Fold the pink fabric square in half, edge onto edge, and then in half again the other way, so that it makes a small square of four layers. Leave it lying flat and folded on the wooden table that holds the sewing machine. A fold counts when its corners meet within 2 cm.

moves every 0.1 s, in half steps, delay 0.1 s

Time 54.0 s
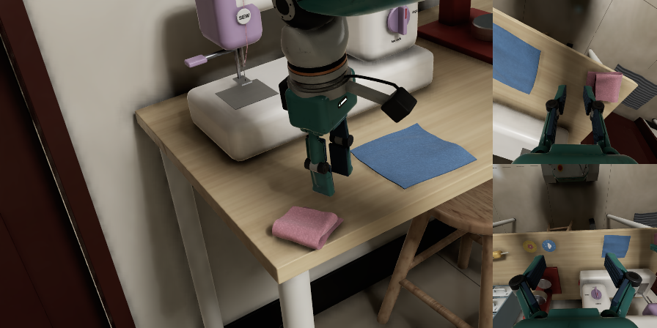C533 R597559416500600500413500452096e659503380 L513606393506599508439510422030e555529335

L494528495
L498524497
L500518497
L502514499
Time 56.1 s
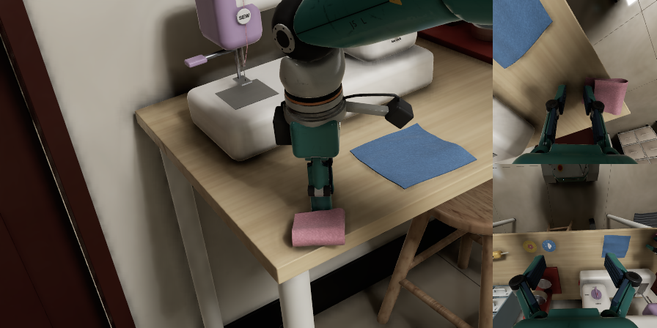C533 R597559416500600500413500452096e659503380 L509614394501599510484510402030e553533336

L497502502500466500500
L496502501502466499500
L496502501502466499500
L497502500500466500500
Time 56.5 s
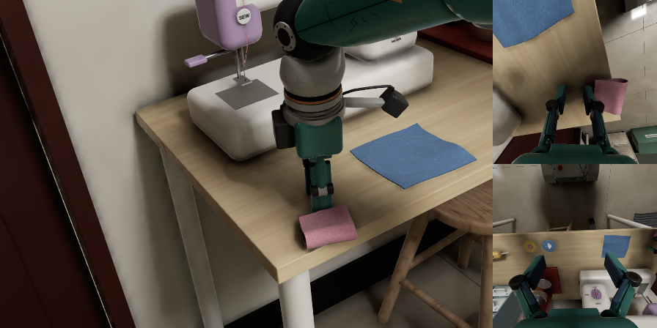C533 R597559416500600500413500452096e659503380 L508614394499599510512510401030e554534336

L497502500500468500500
L497502500500472500500
L497502500500476500500
L500502500500482500500
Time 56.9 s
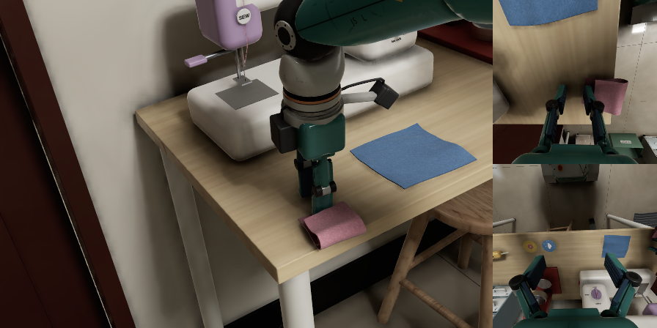C533 R597559416500600500413500452096e659503380 L507614394496600509534510407030e554534336

L500502500503488500500
L500502500503494500500
hold
hold
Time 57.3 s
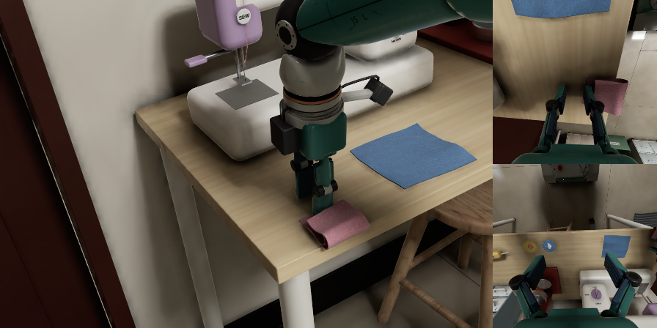C533 R597559416500600500413500452096e659503380 L507614394495599510543511410030e554533336

L503502498
L504502495
L504500495
L503494498500500500503
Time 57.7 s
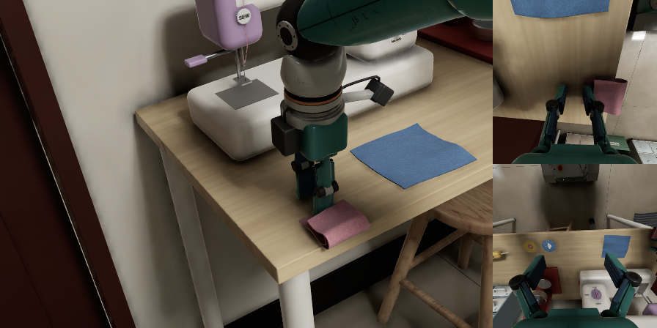C533 R597559416500600500413500452096e659503380 L507614393495599510543511410030e554532336

L501484502500500500503
L501472502500500500505
L503464490503500500500
L508462480506500501500
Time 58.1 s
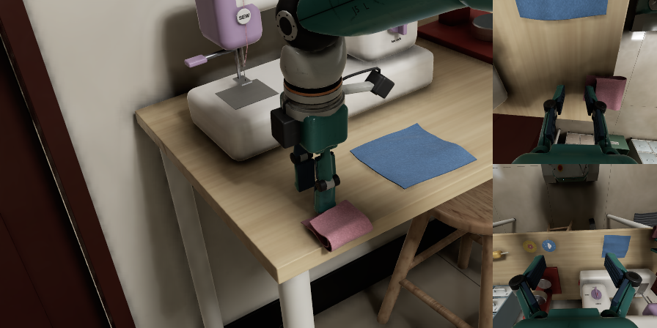C533 R597559416500600500413500452096e659503380 L507611393495599510543511410035e554531335

L506464478513500498503
L506468484523502494505
L506476484529502492500
L509482481533504494503
